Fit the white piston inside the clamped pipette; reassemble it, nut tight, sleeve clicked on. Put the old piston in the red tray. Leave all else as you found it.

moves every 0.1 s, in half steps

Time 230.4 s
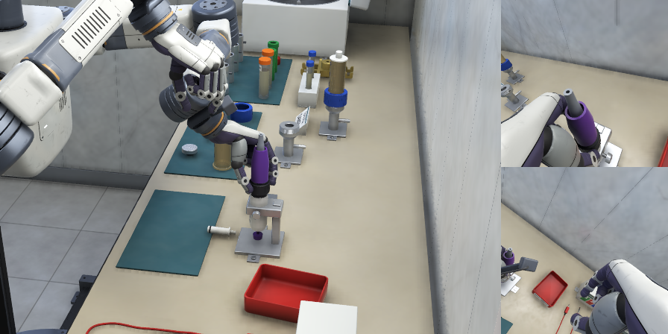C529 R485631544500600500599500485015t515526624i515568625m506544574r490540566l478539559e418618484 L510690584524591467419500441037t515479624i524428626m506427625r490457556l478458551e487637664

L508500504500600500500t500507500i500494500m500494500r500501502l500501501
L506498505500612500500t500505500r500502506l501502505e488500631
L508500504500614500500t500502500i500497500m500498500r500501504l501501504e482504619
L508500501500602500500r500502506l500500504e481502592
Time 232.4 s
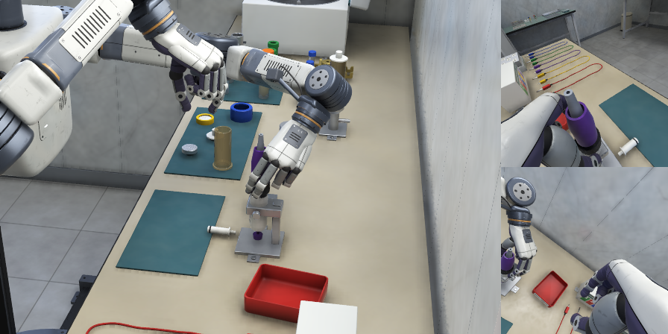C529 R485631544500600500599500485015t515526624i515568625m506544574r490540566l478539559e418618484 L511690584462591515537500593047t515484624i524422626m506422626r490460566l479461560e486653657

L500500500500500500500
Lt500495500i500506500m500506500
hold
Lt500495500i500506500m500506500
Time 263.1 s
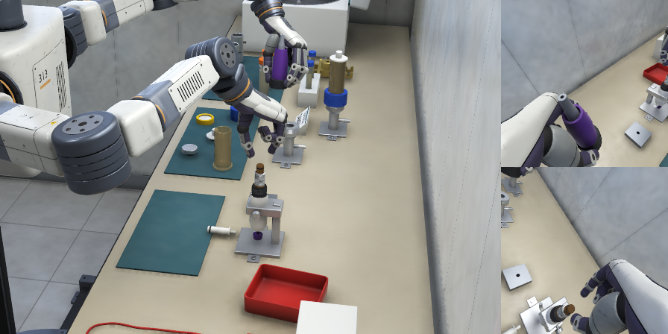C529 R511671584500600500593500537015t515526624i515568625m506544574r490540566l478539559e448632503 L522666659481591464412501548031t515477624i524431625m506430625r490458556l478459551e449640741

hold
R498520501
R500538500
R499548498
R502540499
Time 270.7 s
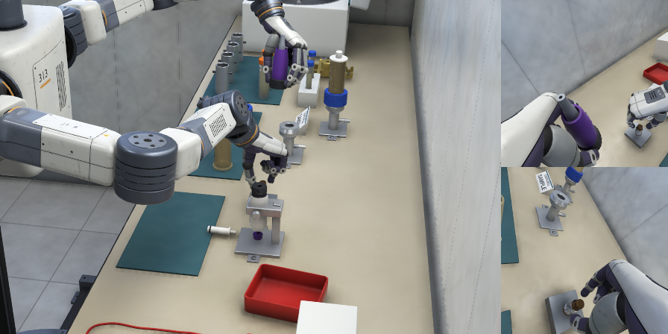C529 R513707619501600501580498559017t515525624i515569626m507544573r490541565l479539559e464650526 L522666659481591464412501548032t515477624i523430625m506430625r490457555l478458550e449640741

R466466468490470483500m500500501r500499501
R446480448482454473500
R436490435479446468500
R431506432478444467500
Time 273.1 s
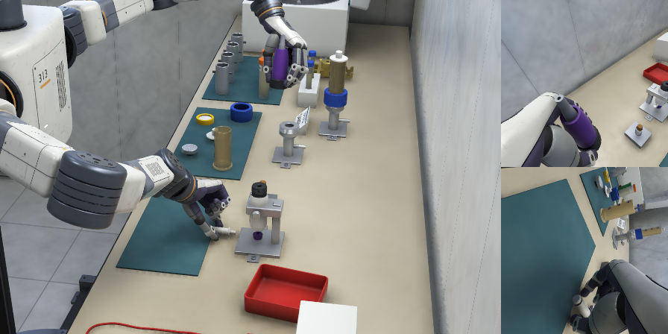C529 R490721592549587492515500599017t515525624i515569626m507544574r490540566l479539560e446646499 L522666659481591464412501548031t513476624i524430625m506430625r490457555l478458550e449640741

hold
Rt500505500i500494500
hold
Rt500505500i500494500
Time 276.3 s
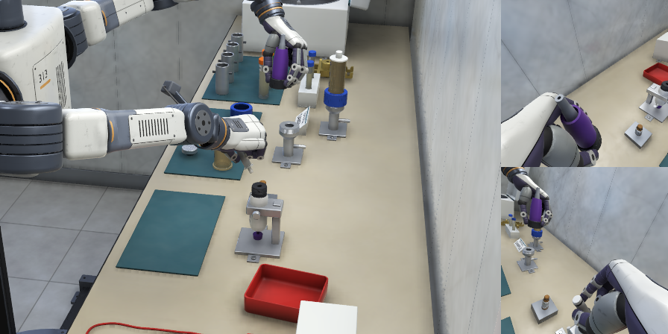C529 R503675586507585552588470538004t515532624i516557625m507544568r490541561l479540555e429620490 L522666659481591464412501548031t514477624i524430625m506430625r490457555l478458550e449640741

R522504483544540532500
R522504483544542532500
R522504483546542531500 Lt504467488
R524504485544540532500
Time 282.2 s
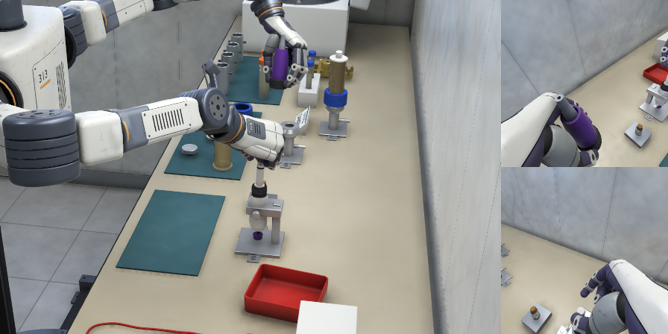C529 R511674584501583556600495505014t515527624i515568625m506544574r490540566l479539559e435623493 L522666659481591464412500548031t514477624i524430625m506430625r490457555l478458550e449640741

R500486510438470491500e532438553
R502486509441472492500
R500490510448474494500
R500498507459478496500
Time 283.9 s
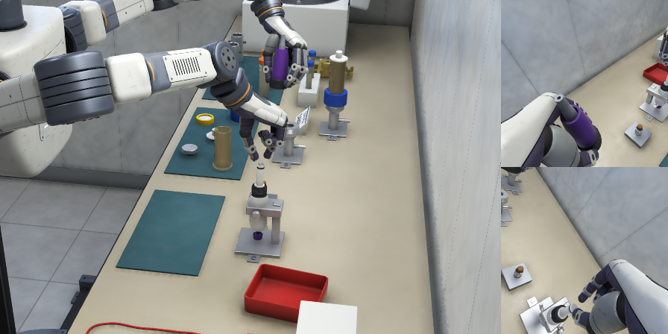C529 R512674584500600500593500536003t515533624i516558626m506544574r490540566l479539559e443610507 L522666659481591464412501548031t514477624i524430625m506430625r490457555l478458550e449640741

Rt499503500i500495500
Rt499503500i500495500
Rt500503501i500496500
Rt500504500
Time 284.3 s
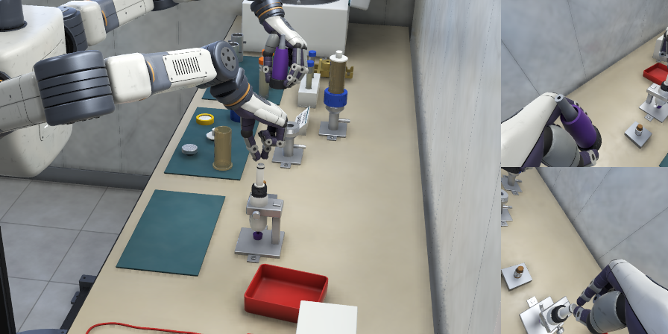C529 R512674584500600500593500536000t515537624i516552626m506544574r490540566l479539559e443610507 L522666659481591464412501548031t514477624i524430625m506430625r490457555l478458550e449640741

R499506498t501502499i501496499
R499516498t501507497i502492497m500500498r500501498l500500499
R497522500t501510496i502488495m500500497r500500497l501500497
R497522500t501507498i501492497m500500497r500500497
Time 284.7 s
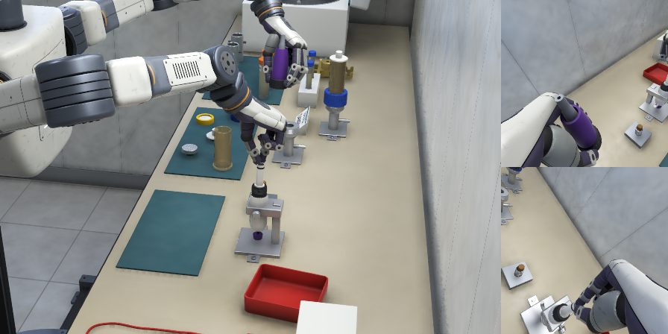C529 R511676584500600500593500536000t515539624i517549625m506544572r490540564l479539558e444611507 L522666659481591464412501548031t514477624i524430625m506430625r490457555l478458550e449640741

R497518500t500503499i500497499m500500497r500500497l501501497
R496522498t500503499m500500497r500500497
R498526497t500503499i500498499m500500497r500501498l500501498
hold
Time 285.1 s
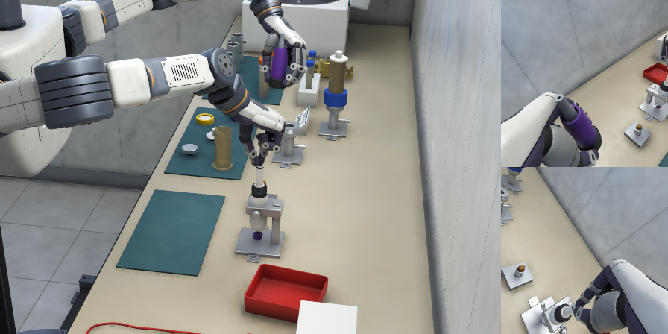C529 R511677585502600501593498536000t515537624i517548624m506544569r490540561l479540555e444611507 L522666659481591464412501548031t514477624i524430625m506430625r490457555l478458550e449640741

R499520496i501500500
R498508497t501504499
R498498497t501508497i501496498
R499490498t501511496i501491496m500500498r500501498l500500499
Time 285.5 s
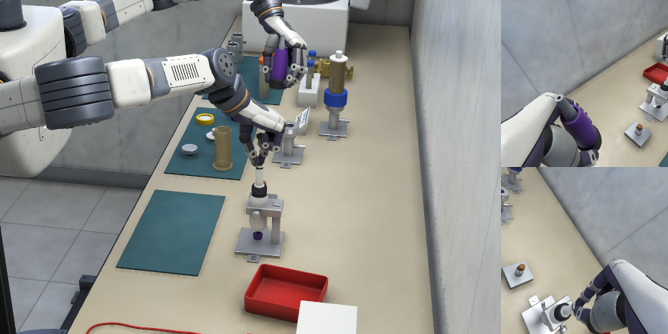C529 R511676584500600500593500536000t515538624i518549625m506544568r490541561l479540554e443611507 L522666659481591464412501548031t514477624i524430625m506430625r490457555l478458550e449640741

R500486500m500500497l500501498
R500488500t501510497m500500497r500501497
R500494500500498500500t502510497i502490496m500501498l500501498
Rm500501498r499501498
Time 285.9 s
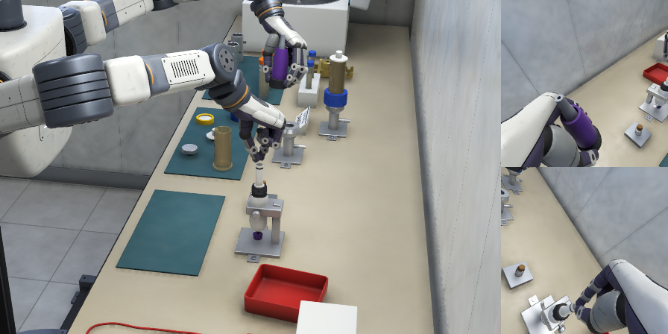C529 R511674584500600500593500536000t514539623i517549625m506544565r490542558l479541552e443611507 L522666659481591464412501548031t514477624i524430625m506430625r490457555l478458550e449640741

Rt501502500i500498500m500501498r499501498
Rt500501500m501500500r500501500
Rt500497500i498503500m500499503r500499502l500500501
Rt500489500i498514501m500498507r500499504l501499503
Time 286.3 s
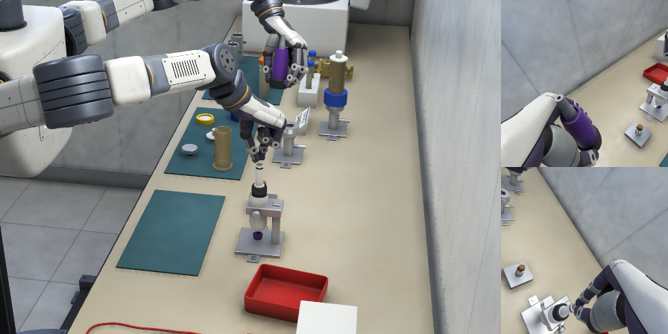C529 R511674584500600500593500537000t514538624i518550625m507545563r490543557l478542551e443611506 L522666659481591464412501548031t514477624i524430625m506430625r490457555l478458550e449640741

Rt500485500i497524502m499499509r500498508l501498504
Ri498519499m500500507l501498506
Ri499510499m500501504r500499505
Rm500500502l500499503
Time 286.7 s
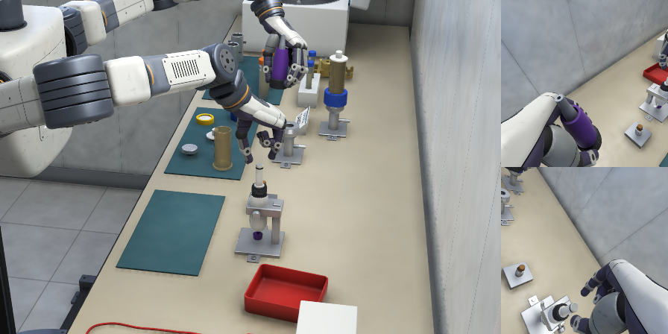C529 R511674584500600500593500537019t514523624i515571626m506544573r490540565l479539558e443611506 L522666659481591464412501548031t514477624i524430625m506430625r490457555l478458550e449640741

Rt501499500l500500502
hold
hold
R500496500
R500480500
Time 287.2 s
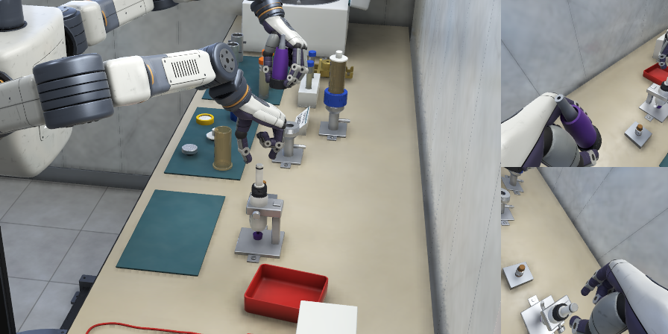C529 R511674584500600500593500537020t515522624i515571626m506543574r490540566l479539560e443611506 L522666659481591464412501548031t514477624i524430625m506430625r490457555l478458550e449640741

R499466506e493480508
R502466533500494500500 Lt504468489m500517493
R506474568500486500500
R510488600500478500500t500501500
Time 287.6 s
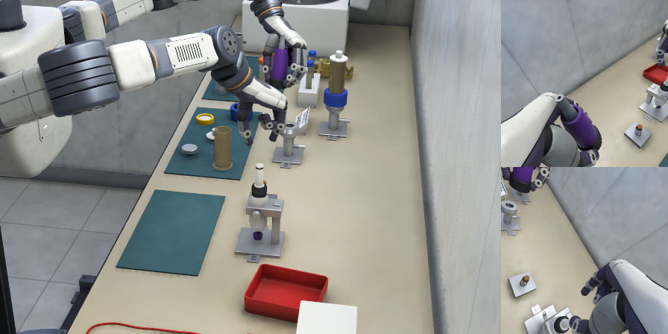C529 R511668590500600500591500540020t515522624i515571626m506543574r490540566l479539560e445607511 L522666658481591464412501548031t515477624i524430625m506430625r490457555l478458550e449640741

R512504616500476500500
R510538607500478500500e555514576
R507570592500480500500e552526569
R505600564500484500500e546540551
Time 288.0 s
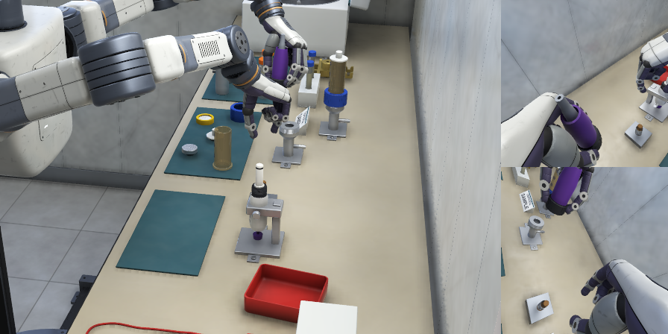C529 R513677613499600499583501555020t515523624i515571626m506543574r490540566l479539560e455610526 L522666659481591464412501548031t515477624i524430625m506430625r490457555l478458550e449640741

R505612544502490499500
R503610528502494499500
R500594520502496499500
R500570513
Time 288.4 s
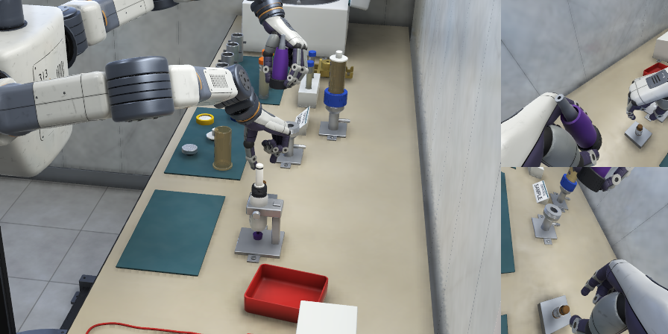C529 R514697619500600500581500559020t515523624i515571626m506543574r490540566l479539560e462620532 L522666659481591464412500548031t515477624i524430625m506430625r490457555l478458550e449640741

R501548504
R500524500
hold
hold
R500500500
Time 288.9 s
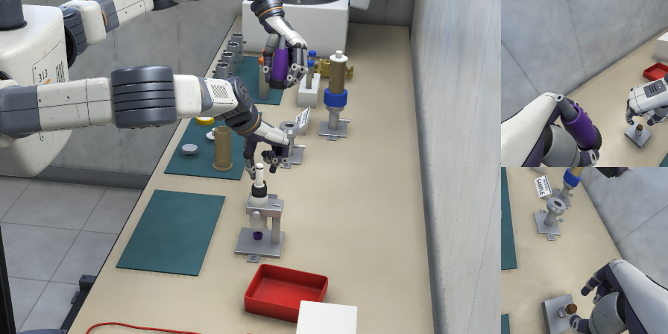C529 R514702619500600500581500559020t515523624i515571626m506543574r490540566l479539560e464624533 L522666659481591464412501548031t515477624i524430625m506430625r490457555l478458550e449640741

hold
R500508500
R500522500
R502536499
R502540499
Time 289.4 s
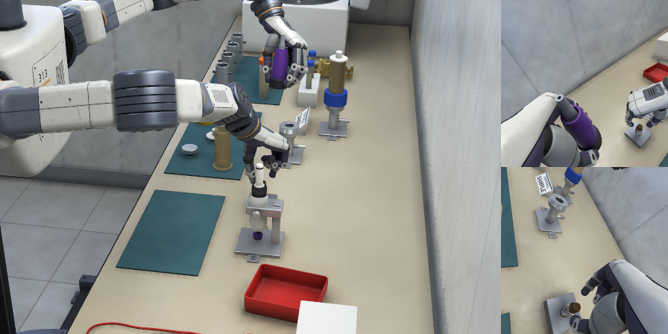C529 R514706619500600500581500559020t515523624i515571626m506543574r490540566l479539560e465626533 L522666659481591464412501548031t515477624i524430625m506430625r490457555l478458550e449640741

R500538500
R498534501
R500524500
hold
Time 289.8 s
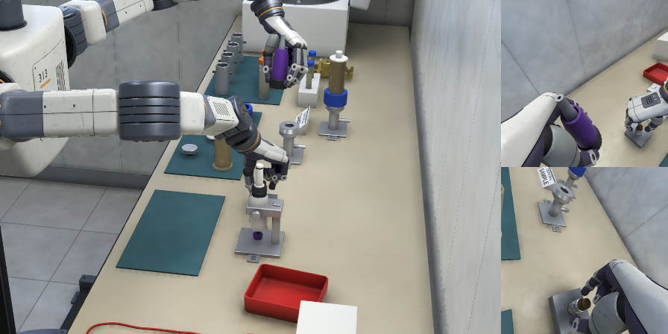C529 R514713619500600500581500559020t515523624i515571626m506543574r490540566l479539560e466631534 L522666659481591464412501548031t515477624i524430625m506430625r490457555l478458550e449640741

hold
R500500500
hold
Rt500504500i500495500
hold
Ri500494500
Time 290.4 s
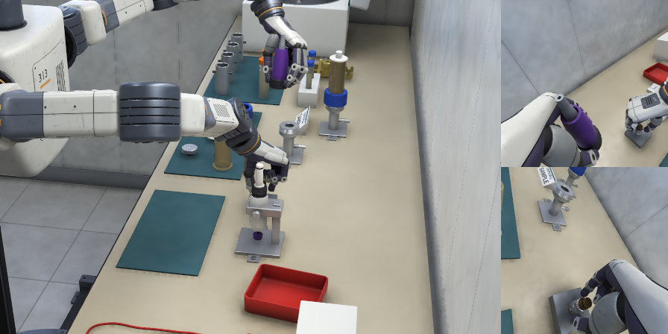C529 R514713619500600500581500559015t515526624i515568626m506543574r490540566l479539560e466631534 L522666659481591464412501548031t515477624i524430625m506430625r490457555l478458550e449640741

Rt500503500i500494500
Rt499503500i500494500
Rt500503500i501494500
Rt500503500i501494500
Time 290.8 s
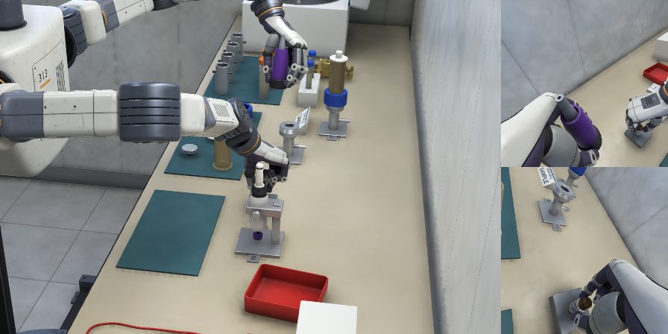C529 R514713619500600500581500559009t515529624i515562626m506543574r490540566l479539560e466631534 L522666659481591464412501548031t515477624i524430625m506430625r490457555l478458550e449640741

Rt500501500i500497499
Rt501506498i501494497m500500498r500500499l500500499
Rt501511497i501490496m500500497r500500497l500500497
R500498500t501512497i501489497m500500497l501500497
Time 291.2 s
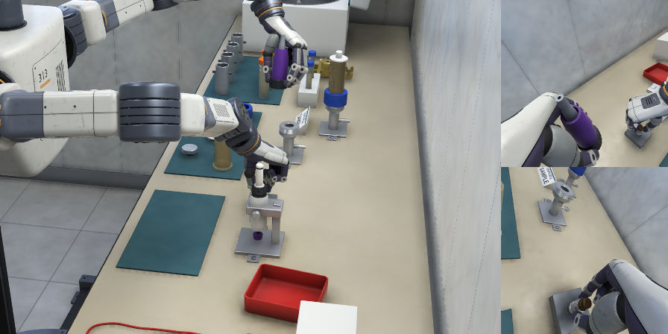C529 R514713619500600500581500559008t515529624i516560625m506543573r490540565l479539559e466631534 L522666659481591464412501548031t515477624i524430625m506430625r490457555l478458550e449640741

R500482500i502489497m500500497r500500497
R500462500m500500497r500500497l501501498
R500444500m500500497l500500498e490458500
R499434498m500500497r500500497l500500498
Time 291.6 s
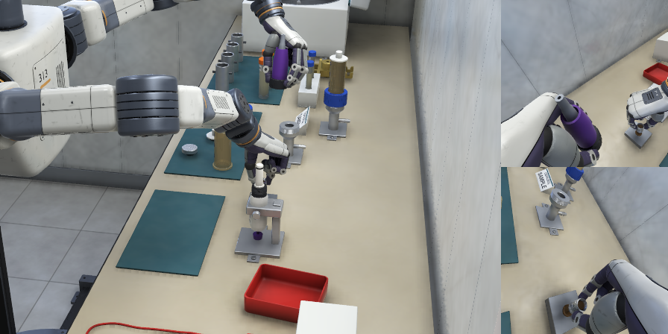C529 R514707619500600500581500559007t515530624i516559626m506544569r490540561l479540555e465626534 L522666659481591464412500548031t515477624i524430625m506430625r490457555l478458550e449640741

R498430494m500500497l500500498
R498428487500502500500m500500497r500501497l500501498
R498420471500506500500
R498408457500510500500t502511497m500500497r500501498l500501498
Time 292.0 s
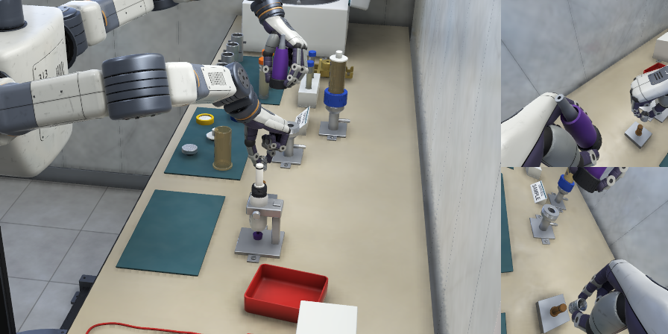C529 R514692616500600500582499558007t515530624i516560626m506544566r490541558l479540553e461618530 L522666659481591464412501548031t515477624i524430625m506430625r490457555l478458550e449640741

R495400444498512501500
R494396435500514500500
R493408420501518502500m500501499r500501499l500501499e445456444
R492426406501520502500
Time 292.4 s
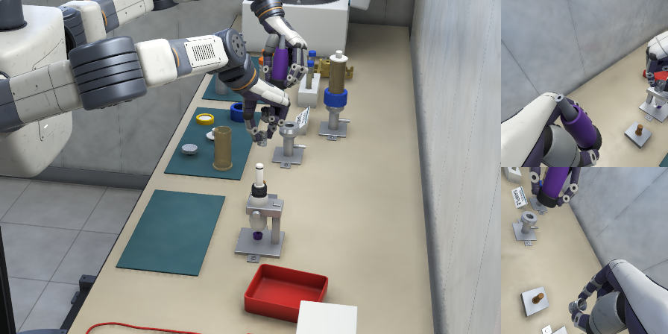C529 R513672603501600501587499549007t515530624i516560626m507544563r490541557l478541551e451608519 L522666659481591464412501548031t515477624i524430625m506430625r490457555l478458550e449640741

R491464402498520501500
R493496408498520501500r499501499
R495522436498514501500
R498528467500508500500
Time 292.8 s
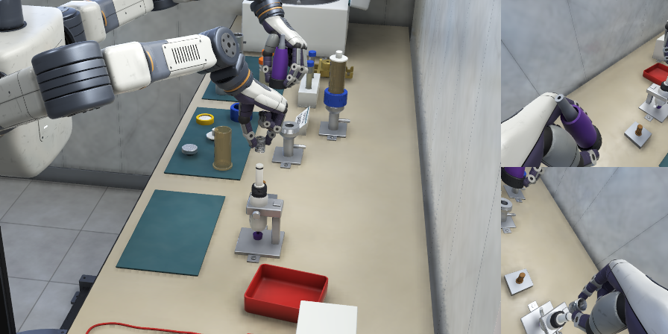C529 R511668587500600500592500538007t515530624i516560626m507545563r490542556l478542551e442608508 L522666658481591464412501548031t515477624i524430625m506430625r490457555l478458550e449640741

R499522488
hold
hold
R500500500
hold
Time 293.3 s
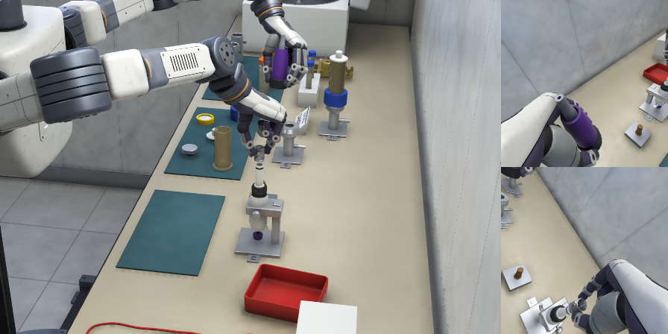C529 R511671584500600500593500536007t515530624i516560626m507545563r490542556l478542551e442609507 L522666659481591464412501548031t515477624i524430625m506430625r490457555l478458550e449640741

R502504499
R500512500500500497500
R500518500
R500522500
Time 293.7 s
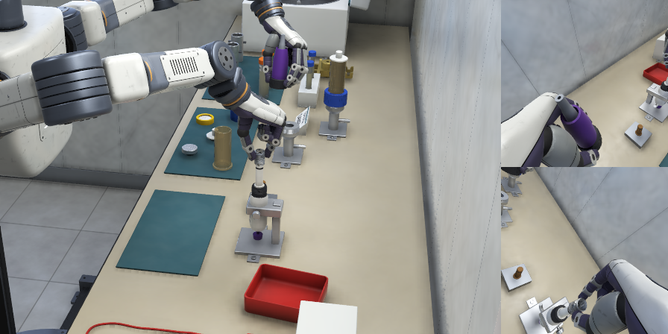C529 R511673584501600500593499536007t515530624i516560626m507545563r490542556l478542551e442610507 L522666659481591464412501548031t515477624i524430625m506430625r490457555l478458550e449640741

R500530500e506506501
R500538500t503511497r500501500e507506502
R500542500
R500540500
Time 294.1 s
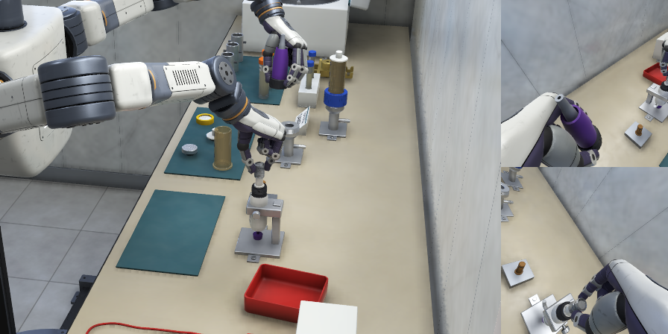C529 R511681584501600500593499536007t516530624i516560626m507545563r490543556l478542551e444611507 L522666659481591464412501548031t515477624i524430625m506430625r490457555l478458550e449640741

R500530500
hold
hold
hold
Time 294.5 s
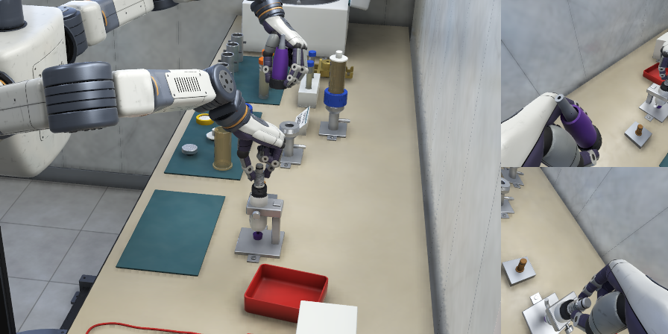C529 R511684584501600500593499536007t516530624i516560626m507545563r490543556l478542551e445613507 L522666659481591464412501548031t515477624i524430625m506430625r490457555l478458550e449640741

Rt501508498i501492497 L498500487500492500500
Rt500503499i500497499 L496502471500484500500
Rt500499500i500501500 L490502450500474500500
R500496500t500497500i500503500 L485502434501466502500e519482486
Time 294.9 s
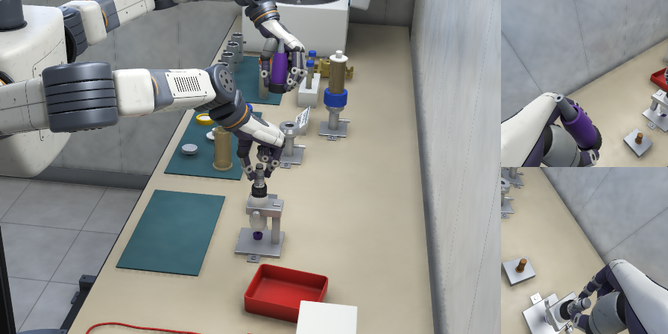C529 R511684584501600500593499536010t516528624i516561626m507545563r490543556l478542551e445613507 L521667652485591462407500536031t515477624i524430625m506430625r490457555l478458550e450640740

R500480500t500495500i500505500 L482502413501456502500e536472471
R499464496t500493500i500509500m500499505r500498503l501498502 L480504400500448500500e552466453
R492452476t499497500i499507500m500499504r500497504l500499503 L479504388500440500500
R483450450t499500500m500500506r500499505l501498506 L478502384500438500500
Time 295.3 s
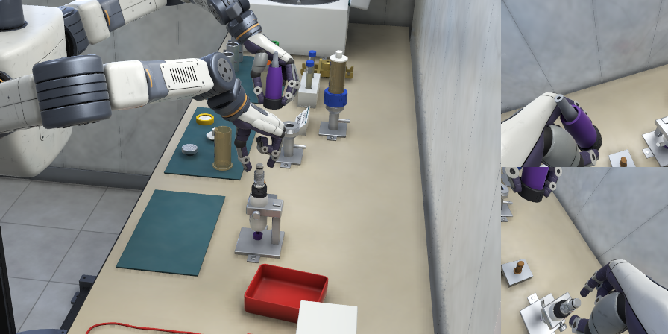C529 R510677582501600500593499536019t516523624i516569626m507544567r490541559l478541553e442611506 L518668632499592460400500500031t515477624i524430625m506430625r490457555l478458550e460633731

R470464417m500500506r500499503l500499504 L478502381499436498500
R461482392m500500506r500500502 L480502383499438498500e588456357
R459492378i500499500m500500502r500500502l500500502 L478504381500438500500e579456336
R459494378m500500502r500500502 L478504384498438501500e563462320
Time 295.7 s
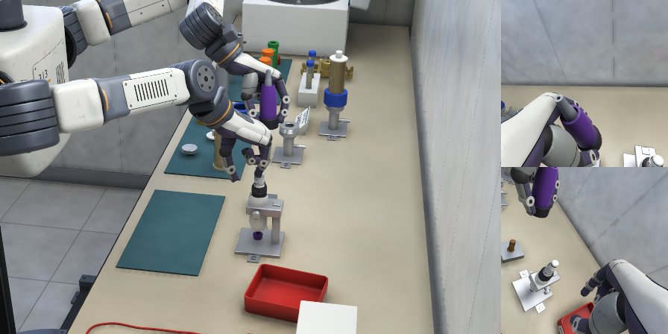C529 R503673560502600501593498536018t515524624i515570626m507544572r490541563l478539557e427614491 L514668608517591463409500459031t515477624i524430625m506430625r490457555l478458550e478625703

R461494392r500500502 L478504387498440501500e545476316
R466496408r500500502l501500501 L481504394500444500500e524482325
R476496431r500500502l501500501 L482506409500454500500
R484498452r500500502 L486510428500462500500
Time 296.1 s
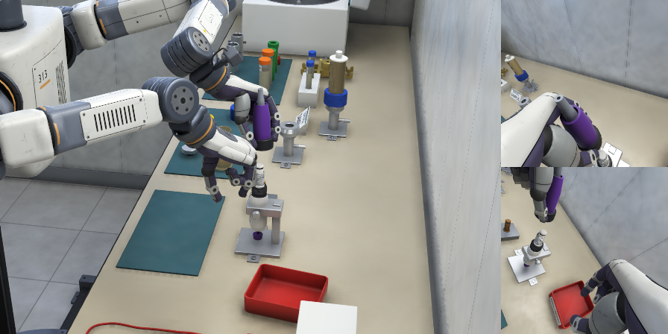C529 R497672543502600501593498536018t515524624i515569626m507543574r490540565l479539559e411621481 L511669588529591471429500429031t515477624i524430625m506430625r490457555l478458550e484621669

R492498476l500500501 L490518457500478500500
R498498494 L497524482500490500500
L500518497
L501508502
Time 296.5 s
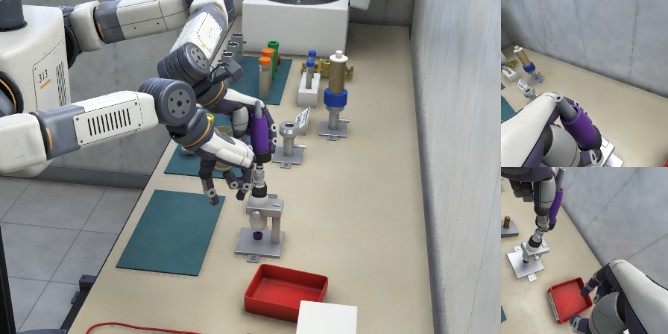C529 R496672541501600501593499536018t515524624i515569626m507543574r490540566l479539560e408623480 L510673584531591474435500424031t515477624i524430625m506430625r490457555l478458550e484624659

hold
hold
hold
L500504500502500503500
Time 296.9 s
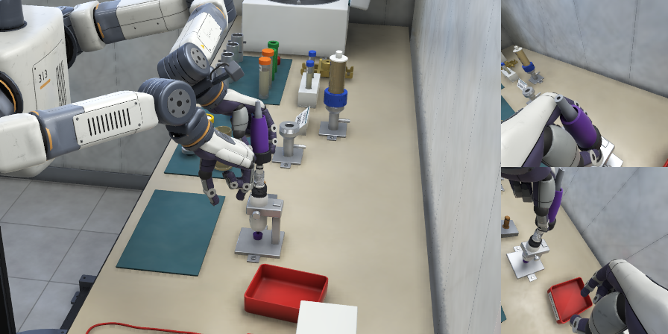C529 R496672541501600500593499536018t515524624i515569626m507543574r490540566l479539560e409623480 L510673584531591474435500424031t515477624i524430625m506430625r490457555l478458550e484624659

L502508499506500508500
L500510497509500508500e496494485
L500512497509500508500e495488486
L500518497506500505500e494486489
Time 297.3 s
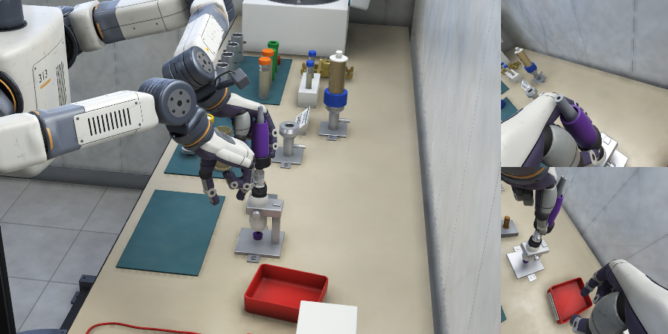C529 R496672541501600500593499536018t515524624i515569626m507543574r490540566l479539560e409623480 L510676584526594479435501424031t515477624i524430625m506430625r490457555l478458550e483623657

L502524499504500505500e497494492
L501528502e500504493
L501530502
L500528500
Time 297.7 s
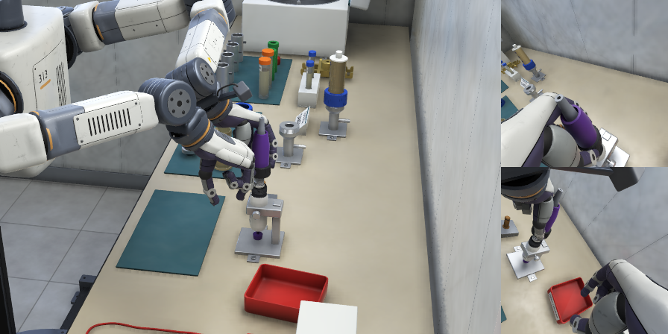C529 R496672541501600500593499536018t515524624i515569626m507543574r490540566l479539560e409623480 L510681584524595480435500424031t515477624i524430625m506430625r490457555l478458550e483623656

L500526500
L500526500t502468488
L500532500
L500532500
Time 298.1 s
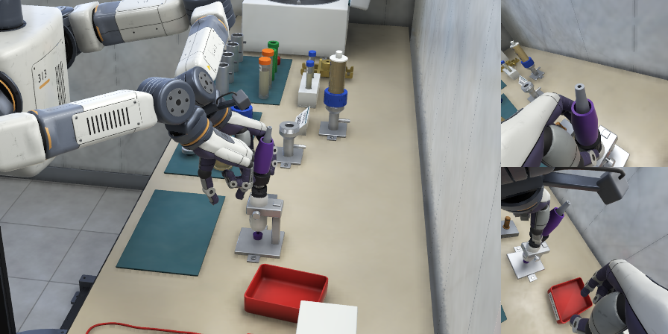C529 R496671541502600500593498536018t515524624i515569626m507543574r490540566l479539560e409623480 L510685585525595480435501424032t515477624i524431625m506431624r490457555l478458550e484626656

L500536497
L505528496t504467489m499516495
hold
hold
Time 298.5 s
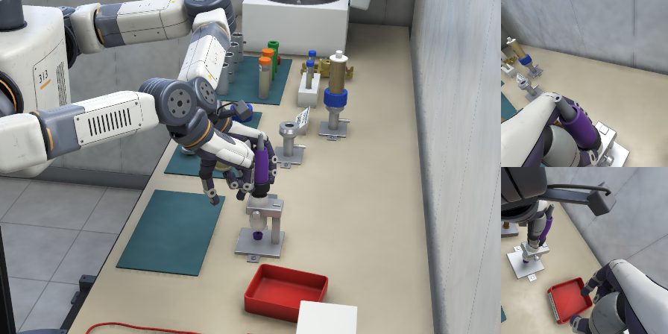C529 R496671541501600500593499536018t515524624i515569626m507543574r490540566l479539560e409623480 L511689585524595480435501424031t514477624i524431625m506430625r490457555l478458550e484628655

hold
hold
L500500500500516500500
L501500502500536500500e502484536
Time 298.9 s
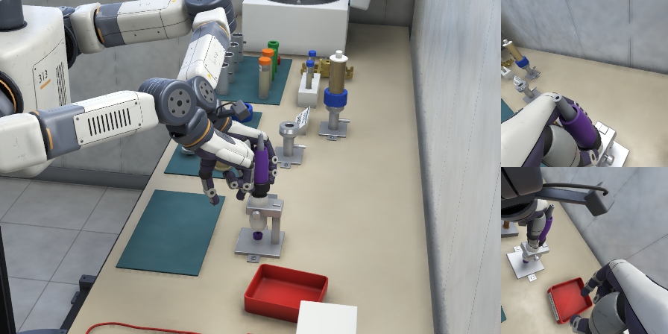C529 R496672541501600500593499536018t515524624i515569626m507543574r490540566l479539560e409623480 L510689585523595478430501429031t515476624i523431625m505430625r490457555l478458550e485628656

L504500502500562500500
L504500502500582500500
L506500501500598500500e502500609
L507500500499604498500
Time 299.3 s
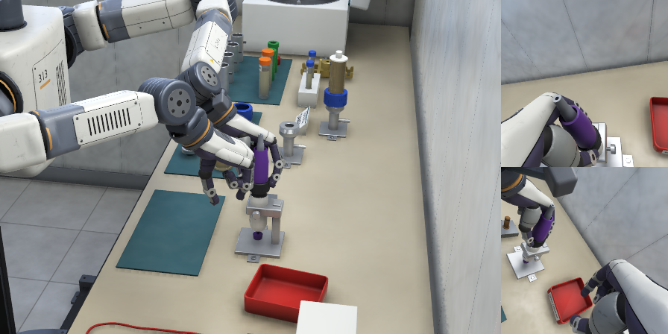C529 R496671541501600500593498536018t515524624i515569626m507543574r490540566l479539560e409623480 L511689585510595471404501471031t515477624i523431625m505431625r490457555l478458550e485626673

L507500500499606498500e491512604
L506500498498604501500
L506500498498592501500e488498557
L503500498497578500500
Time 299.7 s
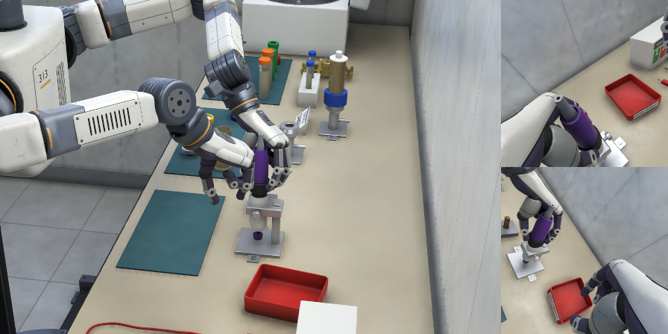C529 R496671541501600500593499536018t515524624i515569626m507543574r490540566l479539560e409623480 L511689585486595472411500546031t516477624i523431625m505431625r490457555l478458550e483628690

L503500498499570498500
L505500496500568500500
L504500495500568500500e510558497
L504500495499568498500e515590486
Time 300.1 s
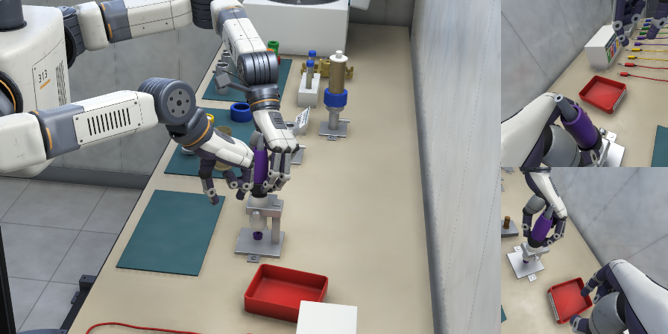C529 R496671541501600500593499536018t515524624i515569626m507543574r490540566l479539560e409623480 L511689584475595481442501581031t516477624i523431625m505432625r490457555l478458550e484634692

Re500500500 L502500496499574498500e514610469
L502500496500584500500t501467489i498515496m500515494e514600439
L501500494500594500500
L501500494500596500500
